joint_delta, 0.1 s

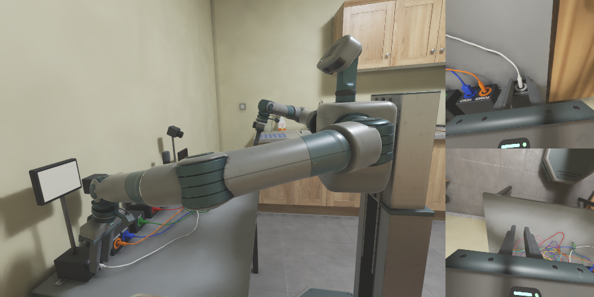R joints 112 91 -94 139 -88 92 -131, 404 -438 1022, 27 0 -96, 0 100 0, 23. L joints 87 35 -100 59 -93 63 -154, 832 360 843, 29 0 -96, 0 100 0, 34. Torso joints 669. Base. Camera 314 843 1301, 21 -96 -20, -98 -21 -6

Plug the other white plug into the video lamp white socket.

R500500500500500500500500 L529521500549497527525500 B500500500
